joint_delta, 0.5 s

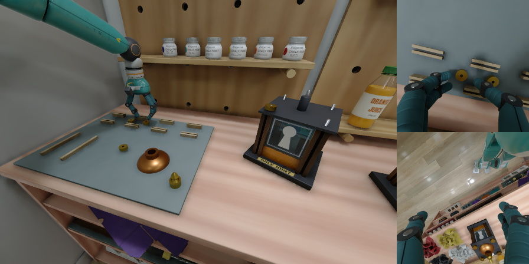R joints 109 108 -72 133 122 -98 -39, 270 -326 386, 0 0 -100, 0 100 0, 126, tips 0 -75 146, 12 74 147, -12 74 147. L joints 50 85 -69 66 -76 63 119, 401 614 58, -1 -1 -100, -63 77 0, 38, tips 0 28 145, 12 -27 146, -12 -27 146. Torso joints 480. Base. Head 45 32. Camera 171 63 316, 60 60 -53, 71 -71 0

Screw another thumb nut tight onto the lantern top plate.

L492489498495494483503501t500500500i500499500m500500500 B500500500 E499500
